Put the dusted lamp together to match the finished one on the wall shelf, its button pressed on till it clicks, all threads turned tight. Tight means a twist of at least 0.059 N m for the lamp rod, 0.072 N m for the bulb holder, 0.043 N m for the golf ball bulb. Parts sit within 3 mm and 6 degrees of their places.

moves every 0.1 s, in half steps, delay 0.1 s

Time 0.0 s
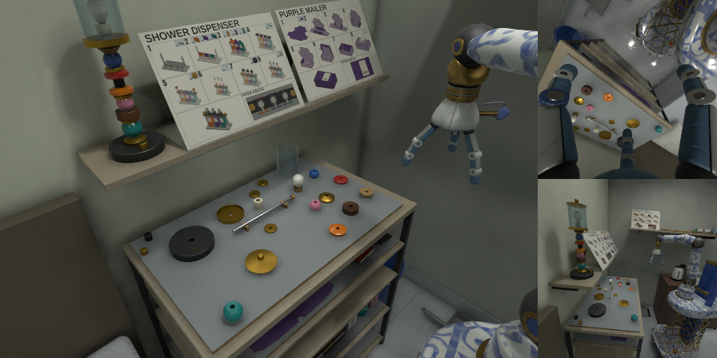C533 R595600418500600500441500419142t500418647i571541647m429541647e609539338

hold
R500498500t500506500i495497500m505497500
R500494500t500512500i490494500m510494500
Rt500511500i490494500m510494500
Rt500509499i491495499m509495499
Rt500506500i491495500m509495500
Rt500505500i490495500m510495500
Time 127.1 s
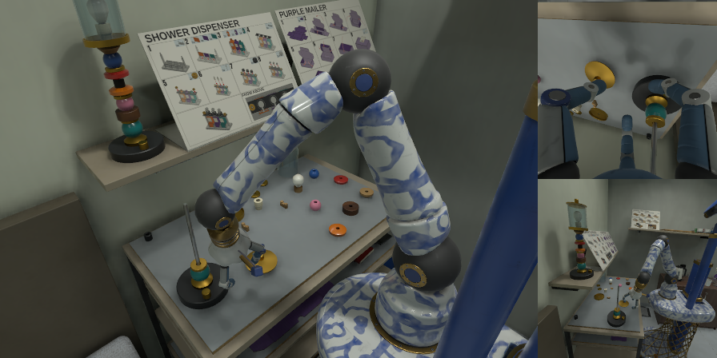C533 R477652395503594533403511479068t500458645i536521644m463521644e534541382

R593514588484502500500
R590514590485502502500
R590514590485502502500
R590514590485502502500
R588512591485502502500
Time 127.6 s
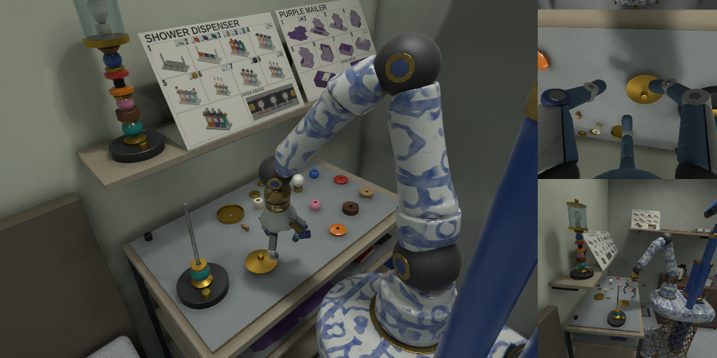C533 R503657419501598518402505479068t500458645i536521644m463521644e552536383

R589512593485502502500e550512552
R589514593485504502500e553520561
R591514592487504501500e555526560
R592514589487502501500e557530559
R592514589485502502500
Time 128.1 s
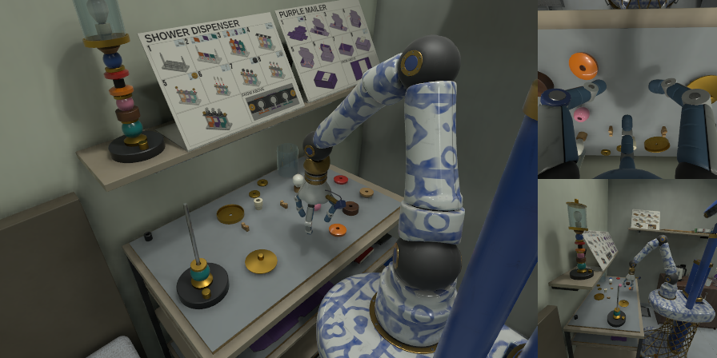C533 R527661444498600503402499482068t500458645i536521644m463521644e566540397

R590514590485502502500
R589514589487502501500
R587514585487502501500
R576514575489502502500
R561514561491502501500
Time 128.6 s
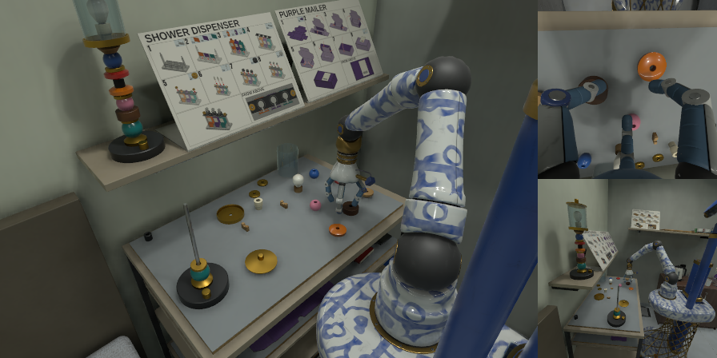C533 R552664467495599488402493484068t500458645i536521644m463521644e582553414

R538516535496502500500
R514518512
R504512502500500500500
hold
R500500500
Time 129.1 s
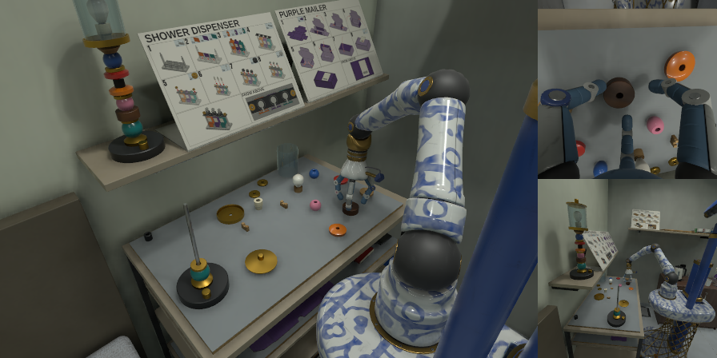C533 R559668474493598484402491485068t500458645i536521644m463521644e587561421

hold
hold
hold
R498514492
R493526485
R495532489
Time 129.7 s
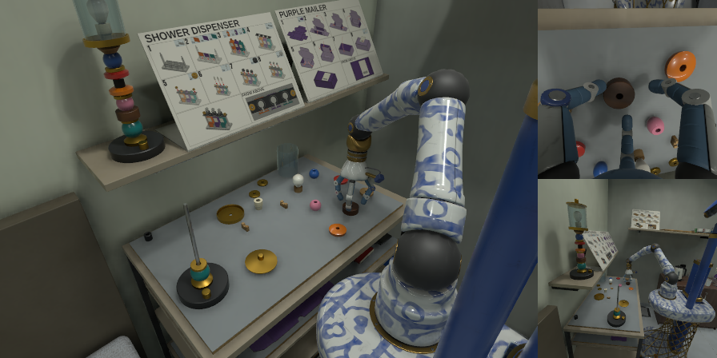C533 R559669473494599484402491485068t500458645i536521644m463521644e587561421

R500530496
R499518498
R499506498
hold
Rt500502497i498499497m503499497
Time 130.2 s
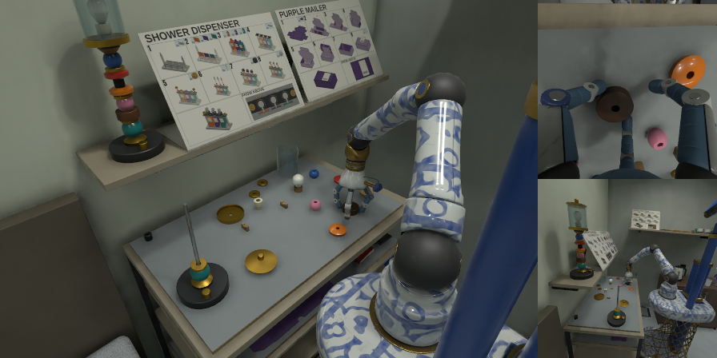C533 R558676472494598484402491485068t500458645i536521644m463521644e587563423

Rt500506493i496497494m505498494
Ri496498494m504498494
Rt500504495i496498494
Rt500499502i496498494m499500502
Rt500500503i498499501m504497500
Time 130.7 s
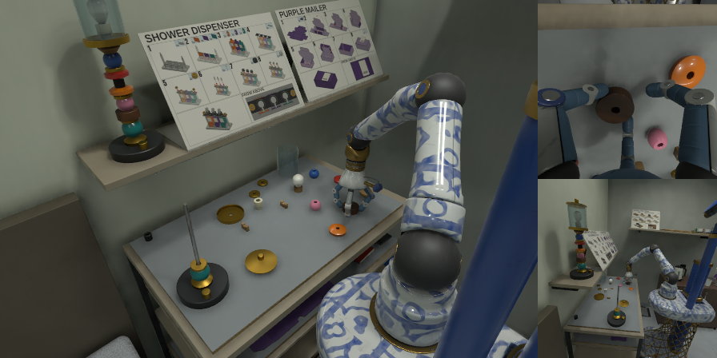C533 R558676472494598484402491485058t500463638i531518637m467520639e587563422

Rt500503502i496498502m508494498
Rt500507499i495497501m510494496
Rm507495497
Rt500508496i496497497m505494496
Rm504493497
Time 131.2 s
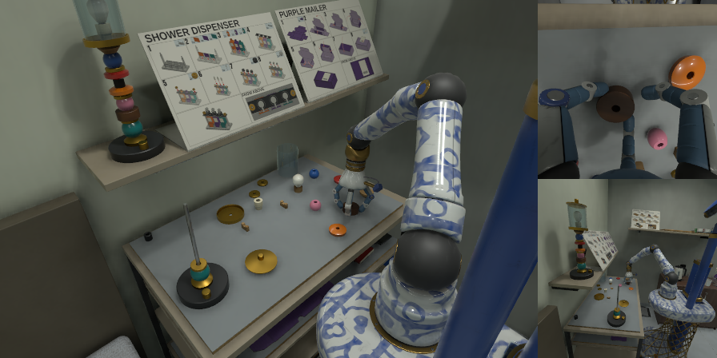C533 R558676472494598484402491485051t500463641i525515636m471520638e587563422

Rm504492497
hold
hold
R497486499
R488470496
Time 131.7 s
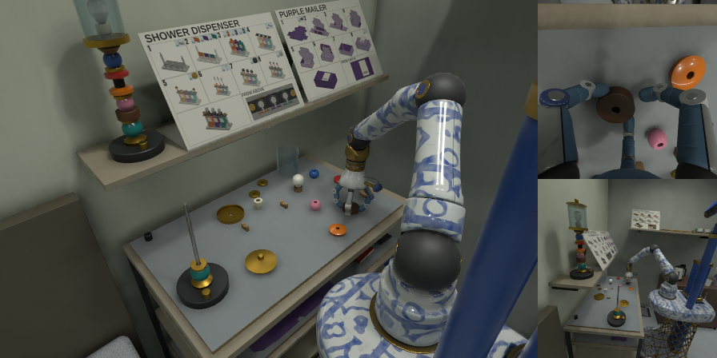C533 R558676472494598484402491485049t500463639i523513634m471520638e587563422

R466460479502500499500
R440454464e475462471
R419446451501500497500m504491498e465458465
R408440446501500497500
R404436441502500499500
